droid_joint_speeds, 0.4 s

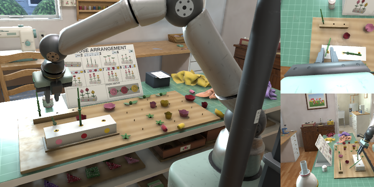R joints -63 29 -4 86 -28 50 68, 428 497 190, 48 6 -87, 13 -99 0, 19. Torso joints 441. Camera -359 564 526, 82 -43 -39, -45 -89 3

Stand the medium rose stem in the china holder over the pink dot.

[-0.67, 0.28, -0.62, 0.13, -0.81, -0.01, 1.36, 0.75, 0.000]
